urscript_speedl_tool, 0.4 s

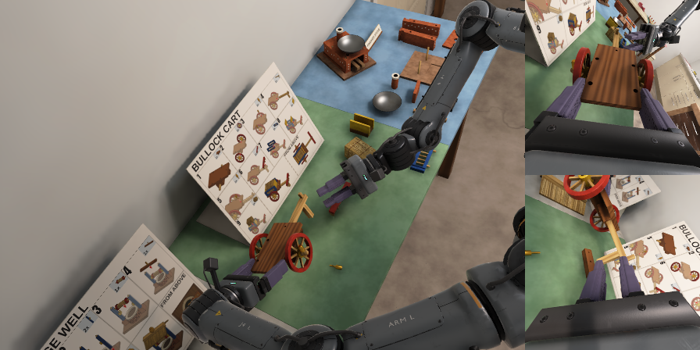R 30 1091 759, -89 29 -36, -44 -79 44, 24. L -117 1078 567, 56 36 75, 79 -50 -35, 84. Base. Camera 1234, -9 79 61, 99 12 0

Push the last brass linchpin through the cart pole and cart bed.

speedl(in_tool([0.034, -0.070, 0.014, -0.24, -0.24, 0.59]), a=5) # right
rq_move(189) # right
speedl(in_tool([0.000, 0.000, 0.000, 0.00, 0.00, 0.00]), a=5) # left
rq_move(55) # left
set_base([0.000, 0.000, 0.000])
